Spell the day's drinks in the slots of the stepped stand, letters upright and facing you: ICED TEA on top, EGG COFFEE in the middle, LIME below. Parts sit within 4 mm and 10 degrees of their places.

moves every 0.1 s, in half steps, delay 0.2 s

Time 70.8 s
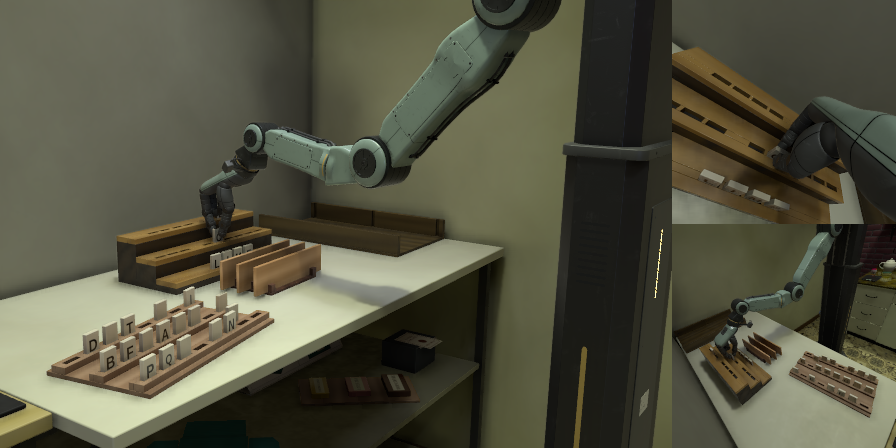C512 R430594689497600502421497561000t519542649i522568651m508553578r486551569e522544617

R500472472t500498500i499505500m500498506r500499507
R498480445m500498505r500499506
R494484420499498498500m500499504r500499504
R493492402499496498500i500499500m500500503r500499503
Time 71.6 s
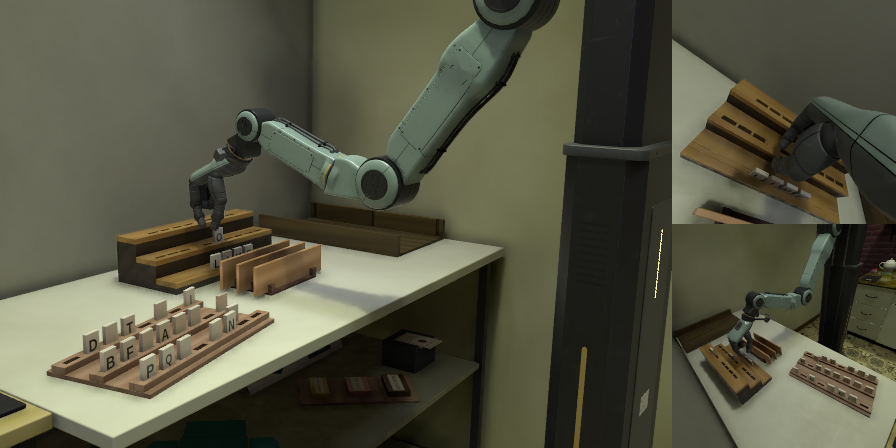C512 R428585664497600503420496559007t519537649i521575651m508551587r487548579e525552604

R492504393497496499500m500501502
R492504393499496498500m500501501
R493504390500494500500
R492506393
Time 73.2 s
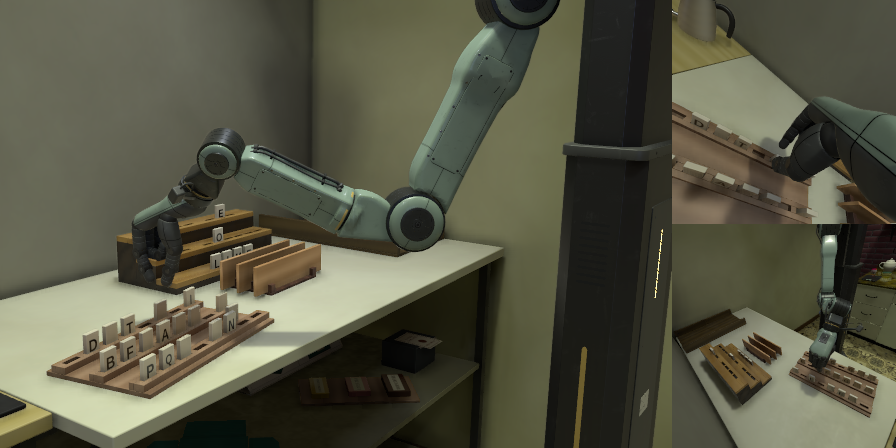C512 R422591569496600503413495549007t519537649i521575650m508553590r487548579e534562567

R493518397500496500500
R492520405500496500500
R494522415
R498522441498498501500
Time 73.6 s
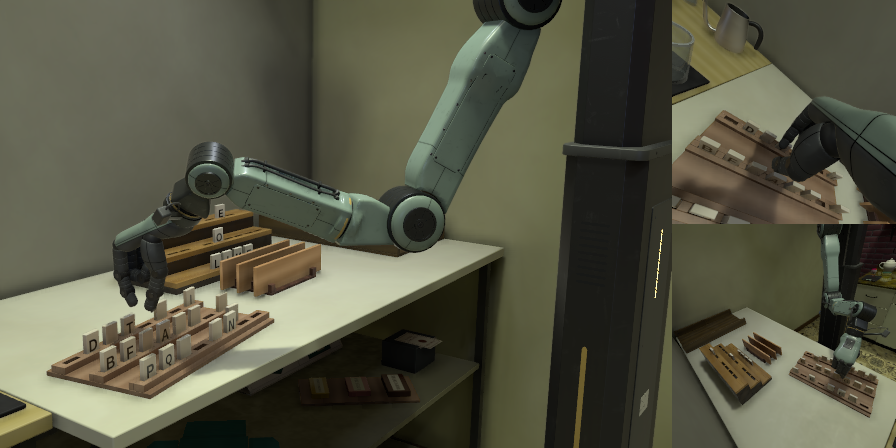C512 R420595545496600503412495547007t519537649i521575650m508553590r487548579e532561559

R500520465
R501512486
hold
R498500501
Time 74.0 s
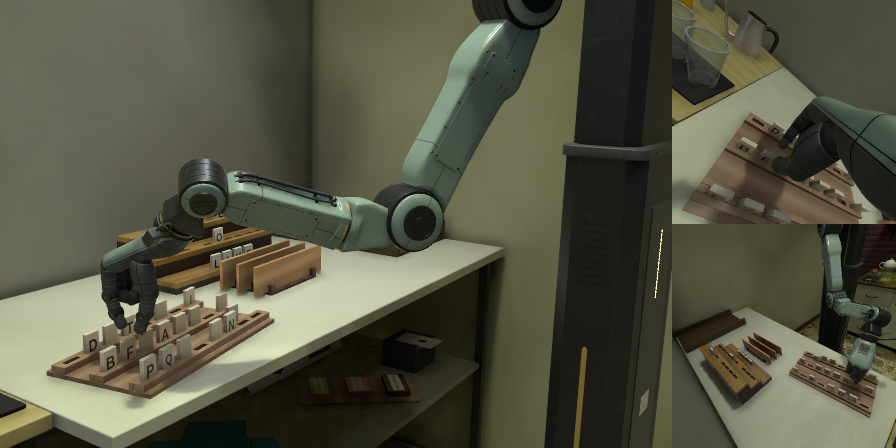C512 R420600534496600503411495546007t519537649i521575650m508553590r487548579e530559553

hold
R500502500
R498510497500498500500
R496522493t500502500i500499500
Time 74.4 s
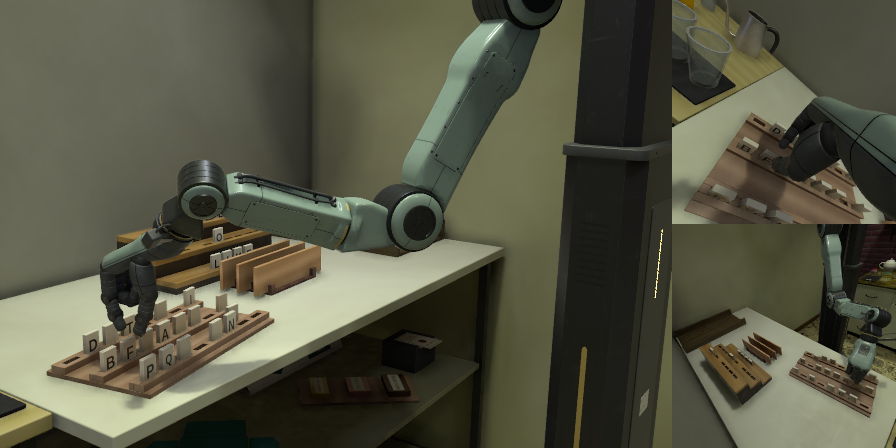C512 R420600533495600502411495546007t519537649i521575650m508553590r487548579e530559553

R496526493t500506500i500496501
R498524497i500496500
R501518497t500505500i500495500
R502510499t500505500i501493500
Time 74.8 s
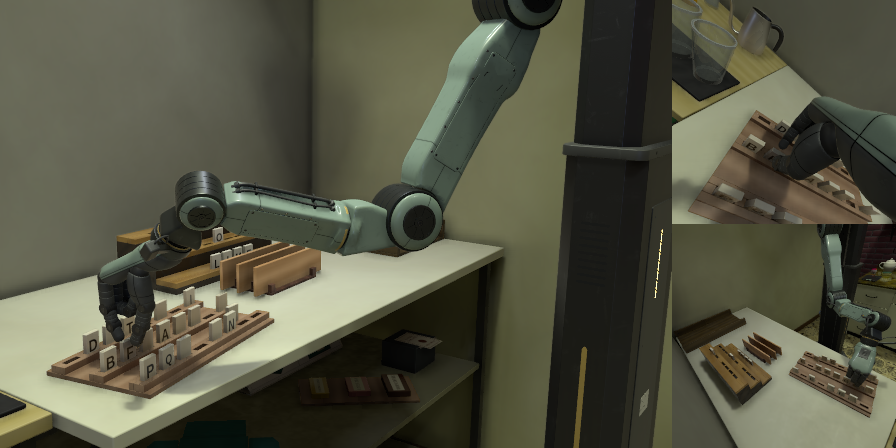C512 R419604532496600502411495545003t519541649i521573651m508553590r487548579e530559553

R500504500t500505500i501495500
Rt500501500
Rt501504498i501495498m500500499r500500499
R500498500t501507497i501493497m500499496r500500496
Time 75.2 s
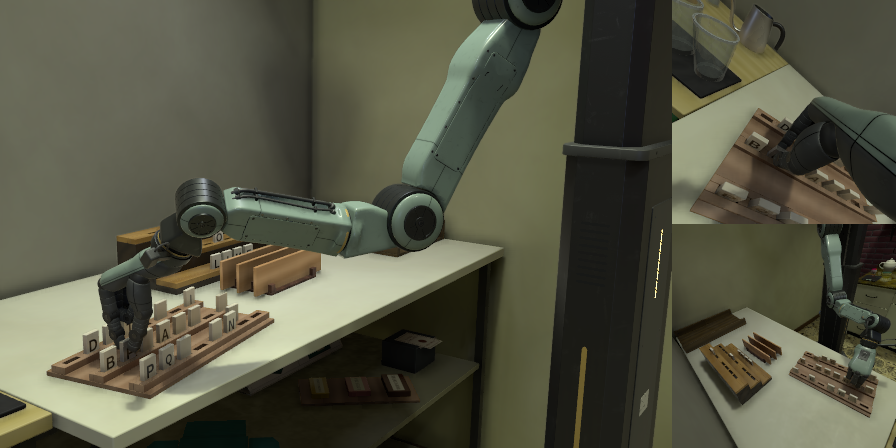C512 R419606532495600502411495545000t519545649i522568651m508553590r487548579e530559553

R500488500
R501472502t501508498i501493498m500500496r500500496
R501454502m500500496r500500497
R501438509m500500496r500500497
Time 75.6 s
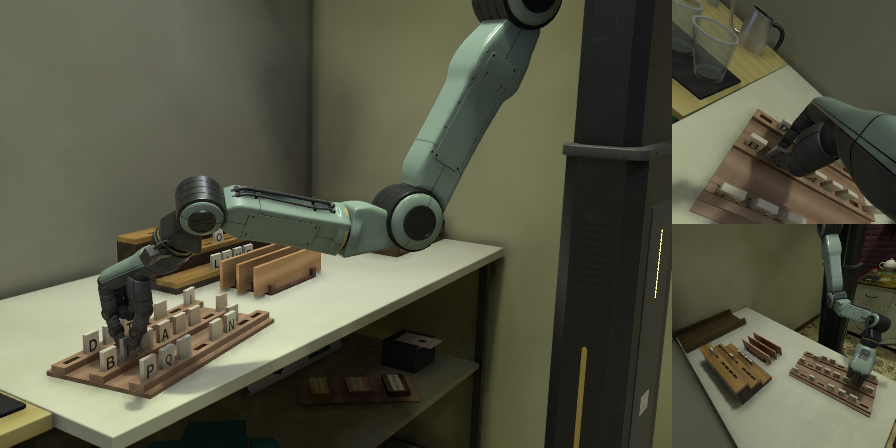C512 R419605532496600502411495545000t519545648i522568650m508552586r487548576e530559553

R502432531m500500496r500501497
R504432558500502500500
R507442582m500500497r500501498
R509454597500504500500
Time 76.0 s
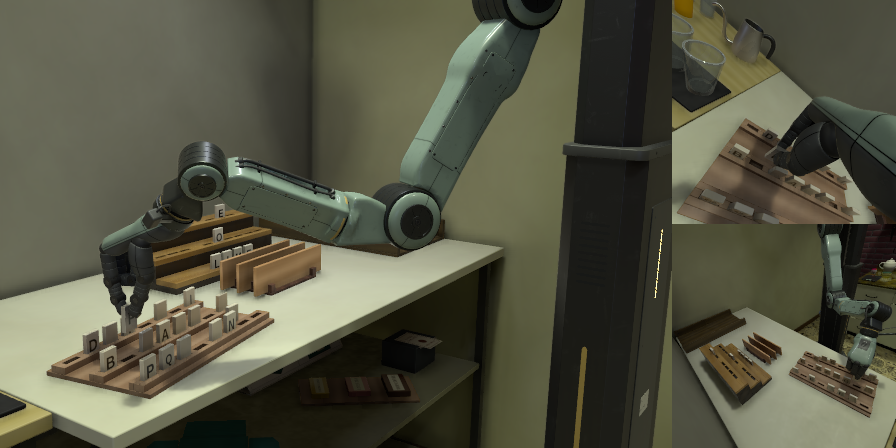C512 R419591537495600502411495545000t519545649i522568651m508552581r487549572e529559554

R510464603m500501498r500501498
R511470605502504499500
R509476606502504499500
R510480608500504500500
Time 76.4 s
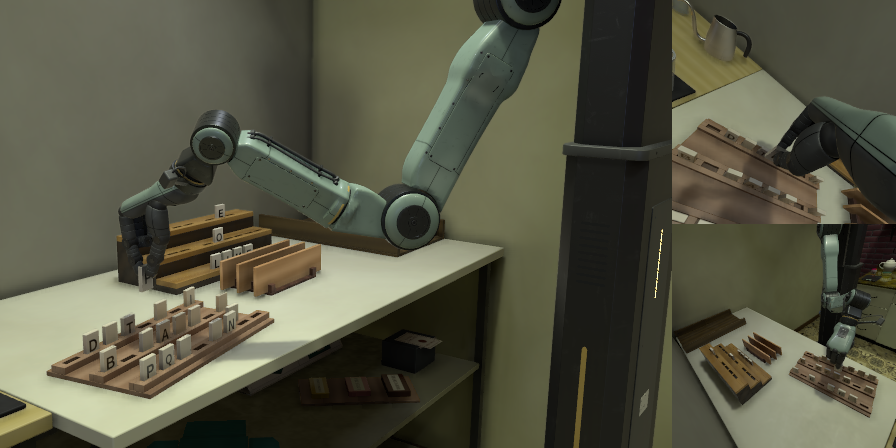C512 R421581558495600502412494547000t519545649i522568651m508553579r487550570e530560561

R510482608500504500500
R510484608502504499500
R510486608502504499500
R510488608500504500500
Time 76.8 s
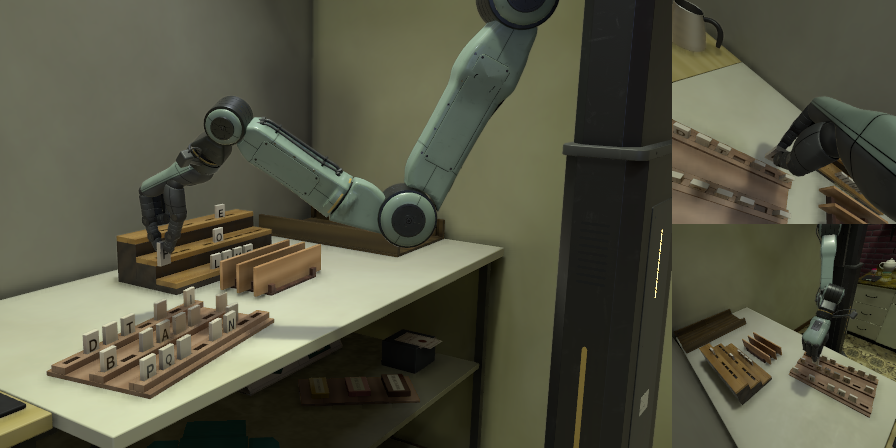C512 R424577582495600502413495550000t519545649i522568651m508553578r487550569e531561569

R510490608500504500500
R511490609502504499500
R511492609502504499500
R509494609501506502500
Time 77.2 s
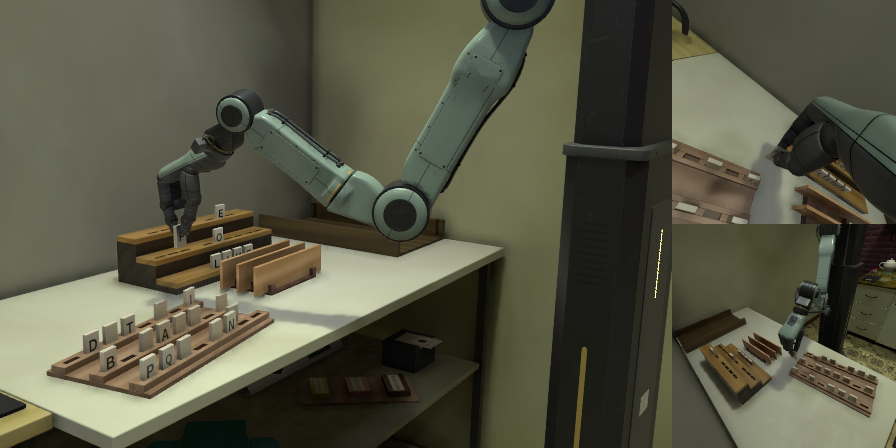C512 R426574606496600502415495552000t519545649i522568651m508553578r487550569e531561578

R509494609
R511496609502504499500
R511496609502504499500
R510500608501504502500
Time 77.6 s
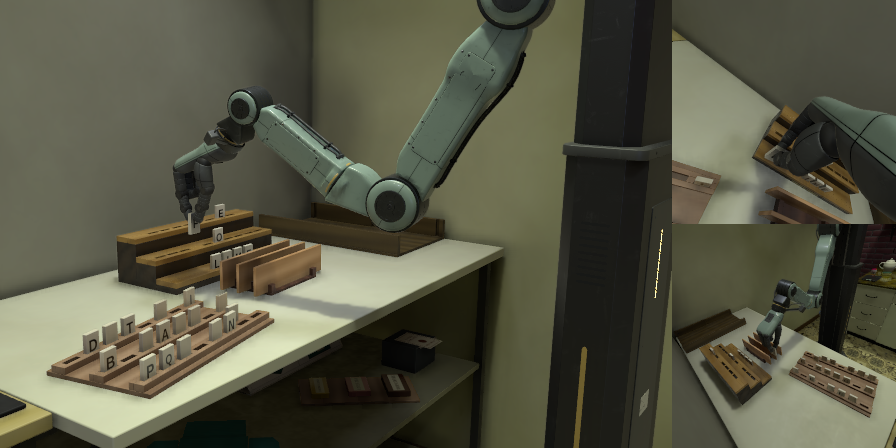C512 R428573630495600502416495555000t519545649i522568651m508553578r487550569e529559587

R510500608501504502500
R511502609502504499500
R510502608503504501500
R510504608501506502500
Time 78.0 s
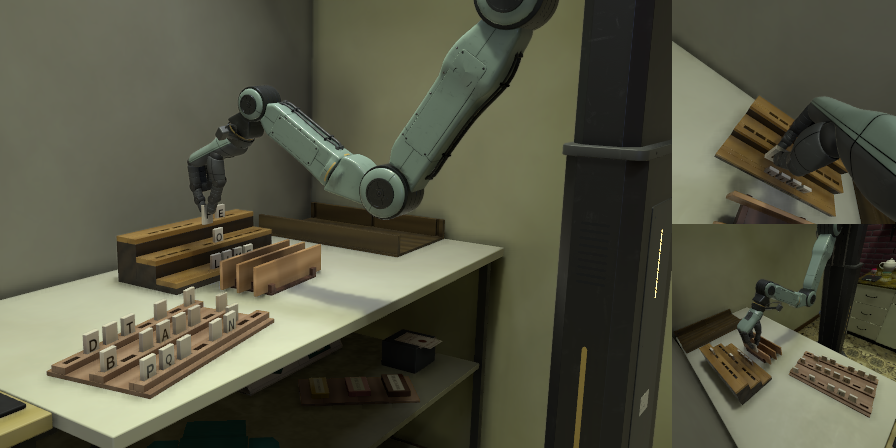C512 R431573655496600502418495557000t519545649i522568651m508553578r487550569e527555598

R510506608
R510508608501504502500
R511512601503504501500
R509516590503504501500
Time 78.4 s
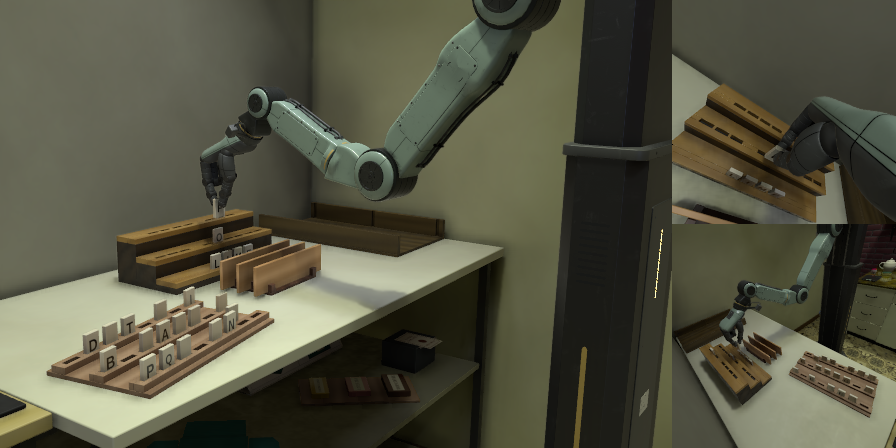C512 R433574679496600502420495559000t519545649i522568651m508553578r487550569e525549610

R506522564
R503528536
R501542513
R499552503
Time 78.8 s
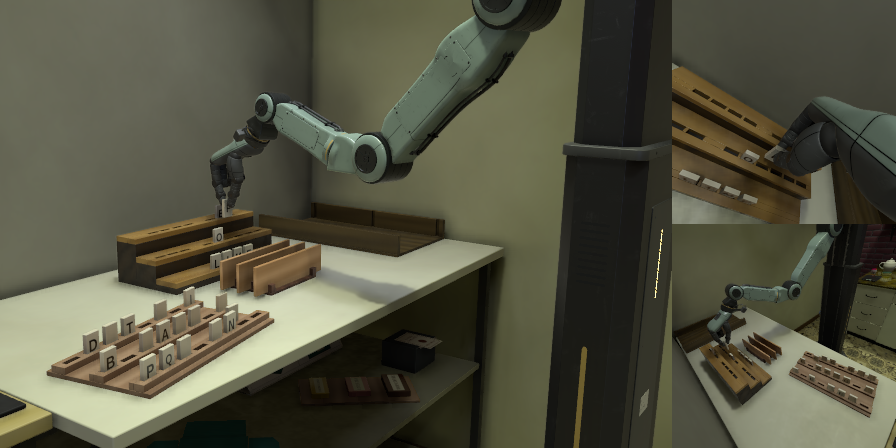C512 R435579696496600503421495561000t519545649i522568651m508553578r487550569e523542620

R499548498
R499534498
R499518498
hold
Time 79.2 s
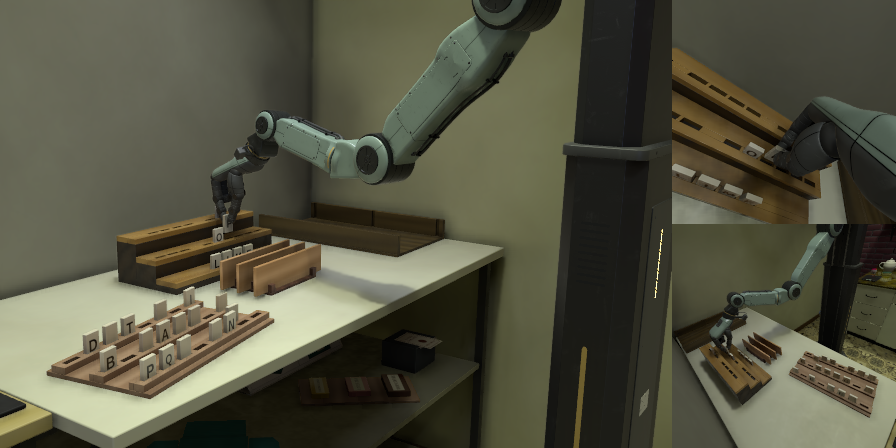C512 R435588697496600503421495561000t519545649i522568651m508553578r487550569e524543620

R502500499
hold
hold
hold
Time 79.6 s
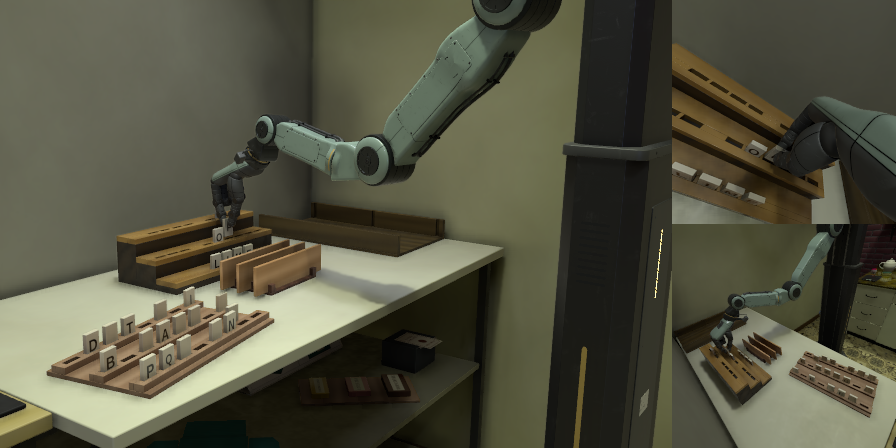C512 R435590697495600504421494561000t519545649i522568651m508553578r487550569e525543620

R500504500
R500508500
R500512500
R500514500
Rt502507498
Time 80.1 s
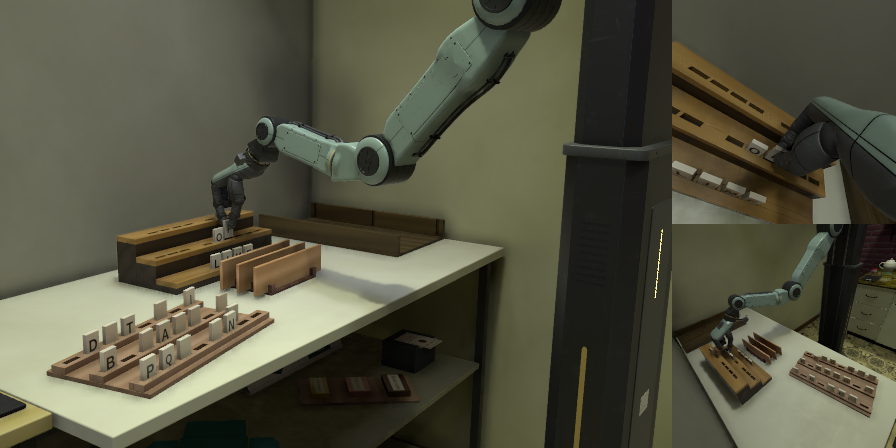C512 R435591697495600504421494561000t519545649i522568651m508553578r487550569e525543620

R500502500
hold
hold
R500504500t502506498i501494498
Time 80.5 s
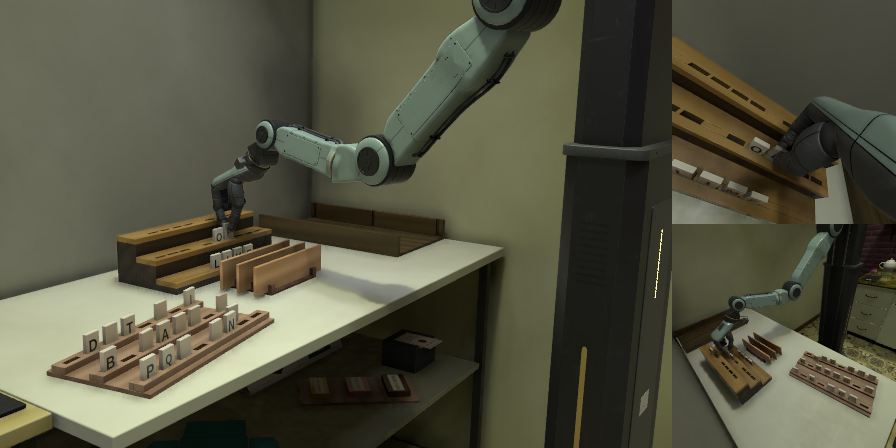C512 R435593697495600504421494561000t520545649i522568651m508553578r487550569e525543620

R500508500t500502500i500498500
R500508500t500499500i500501500
R500506500
R500504500t500499500i500501500
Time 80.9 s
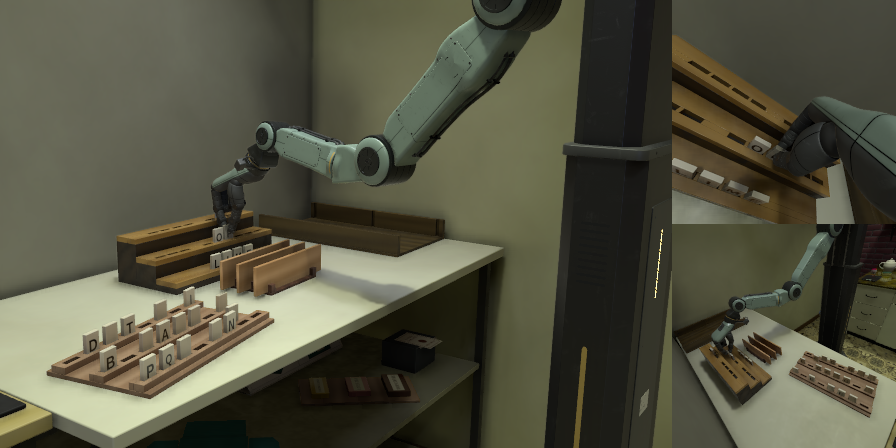C512 R435594697495600503421494561000t520544649i522568651m508553578r487550569e525543620

R500500500t500499500i500501500
R500484500t500497500i499503500
R501470497t500494499i499506499m500500502r500499503
R500464488t500495500m500498505r500499506
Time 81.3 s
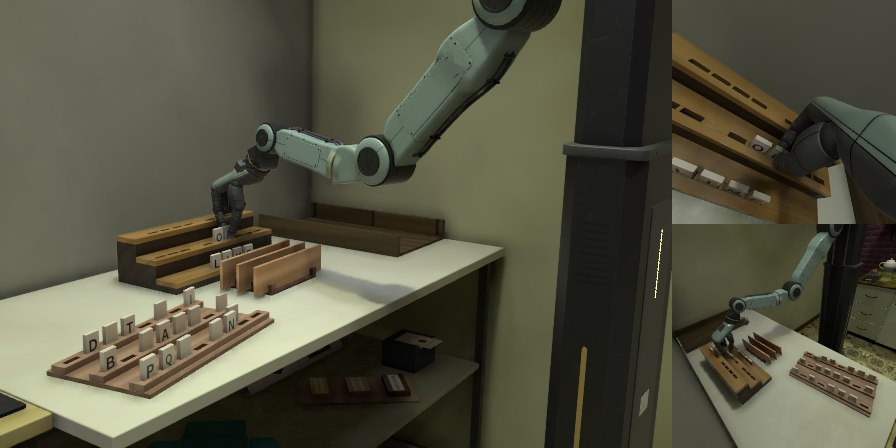C512 R435594697495600503421494561000t520543649i522570651m508553578r487550569e525543620

R499468475500498500500m500497506r500499507
R497476448500496500500t500499500i500501500m500498505r500499506
R495484421500494500500m500499504r500499504
R494494404499492498500m500500503r500499503
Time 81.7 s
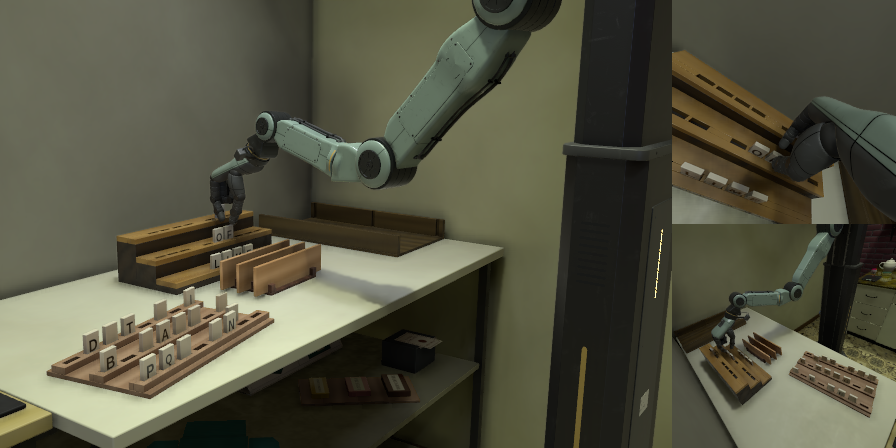C512 R435587693495600504421494560006t519538649i521575650m508551584r487549576e525544618

R494498396499492498500r500500502
R495504394499492498500m500501502
R493506395499492498500
R494508396499490498500m500501502
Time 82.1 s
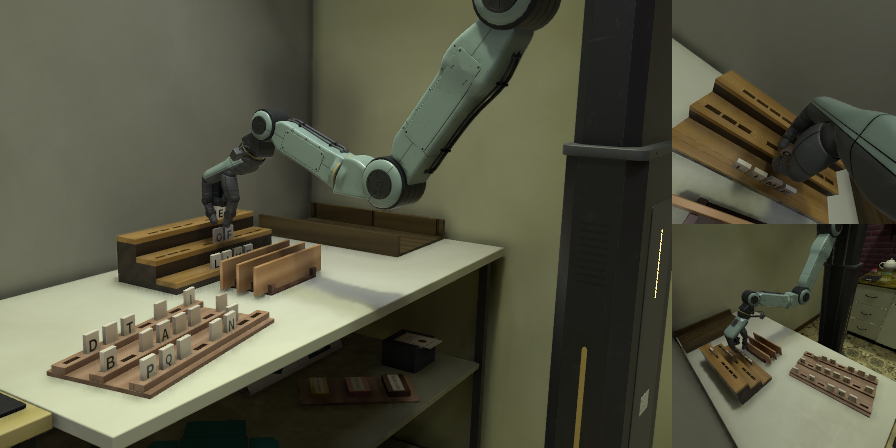C512 R433585672495600504417494556006t519538649i521575650m508550587r487548580e529552607

R493510395497490499500m500501502
R494514396497492499500
R494514396499492498500
R494516396500490500500
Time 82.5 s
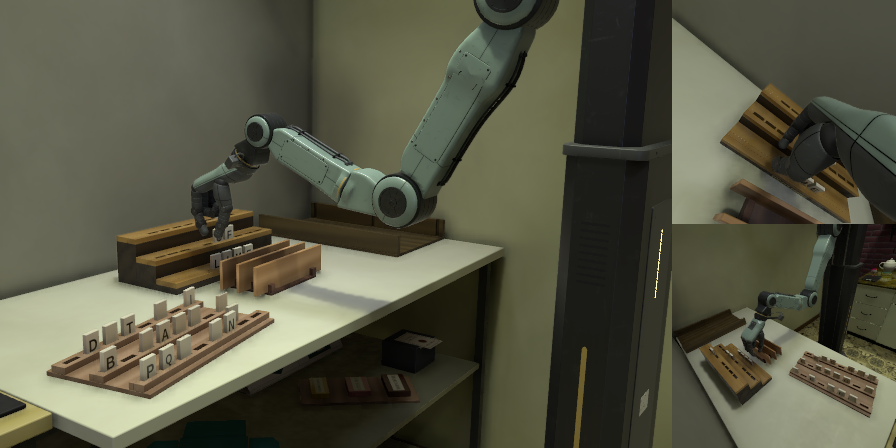C512 R432587649495600503414494550007t519538649i521575650m508552589r487548580e533559596

R494518396498490501500
R495522398497492499500
R495524401497492499500
R494526408497492499500
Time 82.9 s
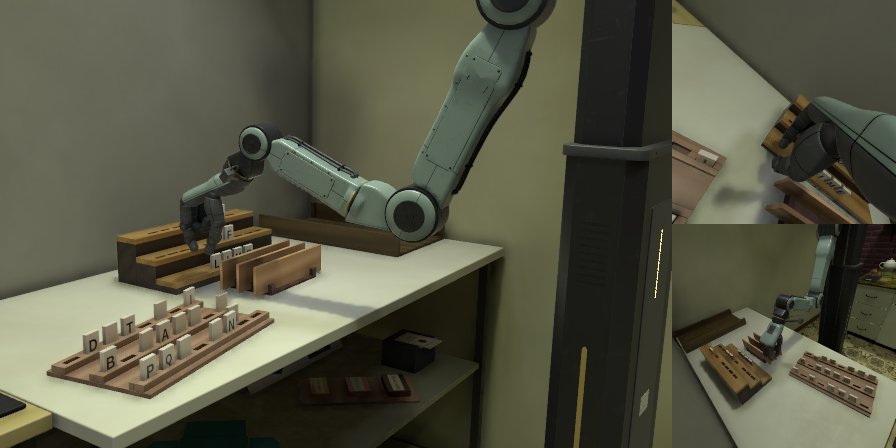C512 R431591626495600503411494545007t519538649i521575650m508552590r487548580e538563586

R495530421500494500500
R498530445500496500500
R499524470
R500514488
